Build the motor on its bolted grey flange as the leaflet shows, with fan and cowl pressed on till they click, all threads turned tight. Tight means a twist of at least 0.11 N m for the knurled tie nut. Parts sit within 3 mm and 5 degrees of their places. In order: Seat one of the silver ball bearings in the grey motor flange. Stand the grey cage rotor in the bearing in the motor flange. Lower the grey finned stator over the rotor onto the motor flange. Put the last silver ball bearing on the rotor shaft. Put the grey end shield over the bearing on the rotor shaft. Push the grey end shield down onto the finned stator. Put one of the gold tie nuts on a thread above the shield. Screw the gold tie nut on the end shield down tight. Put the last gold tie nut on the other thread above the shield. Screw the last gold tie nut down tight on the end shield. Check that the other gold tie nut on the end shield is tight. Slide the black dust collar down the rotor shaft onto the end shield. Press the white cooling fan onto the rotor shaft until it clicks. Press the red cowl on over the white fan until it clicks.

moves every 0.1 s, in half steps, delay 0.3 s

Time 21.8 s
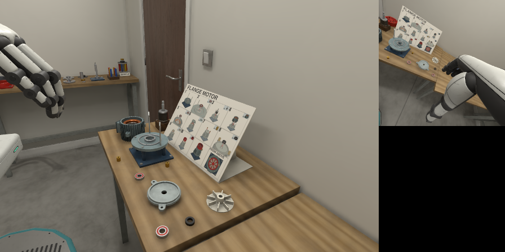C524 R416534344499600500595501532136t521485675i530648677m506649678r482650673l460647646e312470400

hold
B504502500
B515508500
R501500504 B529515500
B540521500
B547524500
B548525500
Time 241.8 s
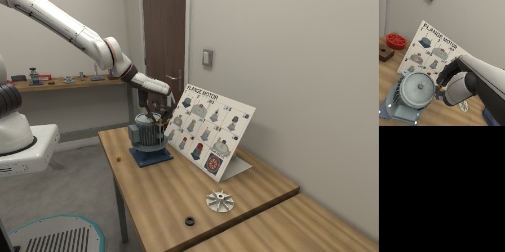C524 R471578446509599504590490542022t521545676i534588678m509588678r486556591l470554583e344470430

R501498496500462500500
R499500498501464502500
R499500498501464502500
R501500497501462502500
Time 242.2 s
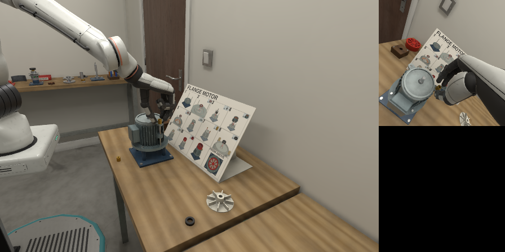C524 R471577445508599506575490566022t521545677i534588678m509588678r486557593l470555584e351471428

R501500497500462500500
R501500497500464500500
R499500498501464502500
R500500500501464502500
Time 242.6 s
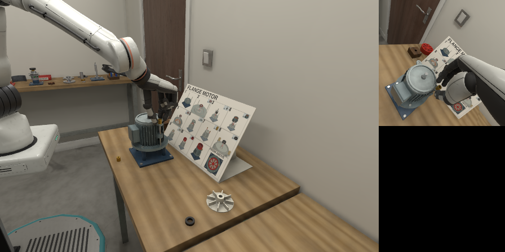C524 R471577445506599508556490582022t521545677i534588678m509588678r486557594l470555584e360474426

R500502500501464502500
R500504500501462502500
R500504500501466502500
R500502500501480502500
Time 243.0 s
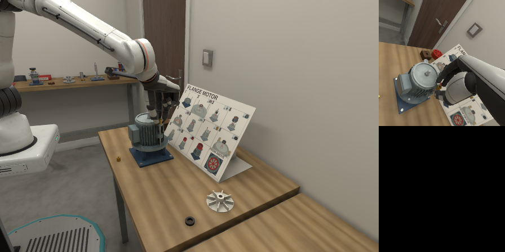C524 R472577445504599510528490595022t521545677i534588678m509588678r486557594l470555584e369477423

hold
hold
R497500499500500500500
hold
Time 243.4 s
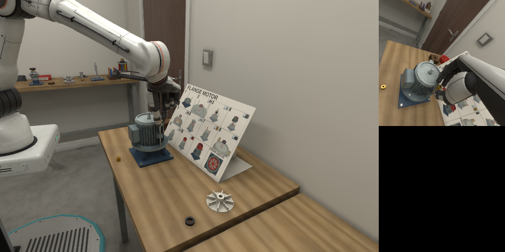C524 R472578445501599511509489599022t521545677i534588678m509588678r486557594l470555584e378482422

Rt500507499i499496500m500495500
hold
Rt500506500m500495500
Rt500504500i500495500m500495500
Rt500503500m500495500
Rt500499500i501500500m500495500
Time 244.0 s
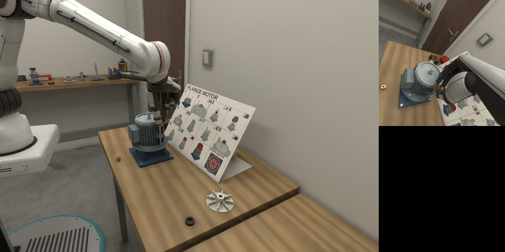C524 R472578445501599511509489599014t521550676i534586678m509584678r486557594l470555584e378482422

Rt500506498i499498499m500498499r499500499
Rt501516495i499494498m500494497r499500496l500501497
Rt502526490i498489496m499490494r500500496l501501496
Rt503526490i498489496m499488494r500500496
